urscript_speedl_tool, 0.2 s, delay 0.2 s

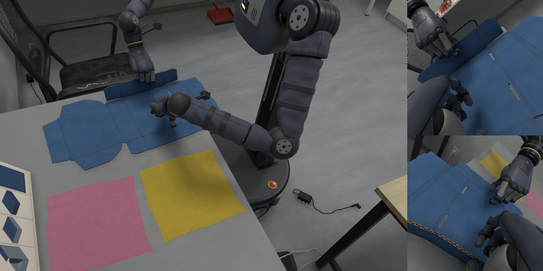R -168 789 910, 0 100 0, 47 0 -88, 11, tips 17 28 106, 18 63 108, 6 43 74, -10 40 66, -22 39 60. L -84 811 744, -5 99 9, 51 10 -85, 23, tips 17 -21 107, 16 -75 109, 6 -44 74, -10 -40 66, -22 -39 60. Base. Camera 1633, 4 77 64, 100 -6 0

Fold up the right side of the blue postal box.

speedl(in_tool([0.000, 0.000, 0.000, 0.00, 0.00, 0.00]), a=5) # right
rq_move(252) # right
set_thumb([0.001, 0.005, 0.000]) # right
set_index([0.004, -0.015, 0.001]) # right
set_middle([0.000, 0.000, 0.000]) # right
set_ring([0.000, 0.000, 0.000]) # right
set_little([0.000, 0.000, 0.000]) # right
speedl(in_tool([0.059, 0.065, -0.021, 0.31, -0.04, -0.11]), a=5) # left
rq_move(198) # left
set_thumb([0.000, 0.000, 0.000]) # left
set_index([0.000, 0.000, 0.000]) # left
set_middle([0.000, 0.000, 0.000]) # left
set_ring([0.000, 0.000, 0.000]) # left
set_little([0.000, 0.000, 0.000]) # left
set_base([0.000, 0.000, 0.00])
